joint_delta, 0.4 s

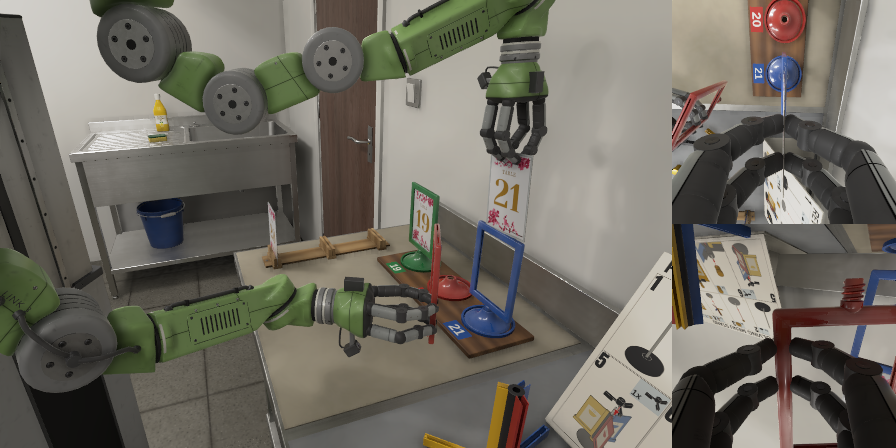R joints -53 0 14 67 65 62 169, 559 107 144, 100 2 1, -2 99 -10, 8, tips 18 -12 146, 18 11 146, -18 12 146, -18 -12 146. L joints 11 58 41 16 64 -147 -98, 681 293 358, 5 -6 -100, 85 52 1, 0, tips 18 5 145, 18 -5 145, -18 -5 145, -18 5 145. Torso joints 812. Base. Camera 540 -463 541, -20 90 -40, 98 21 -2

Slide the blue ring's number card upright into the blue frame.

R500500500500500500500492t500522488i500469482m500470483r500529485 L507488514500505494498500t500480487i500531480m500531479r500469479 B500500500
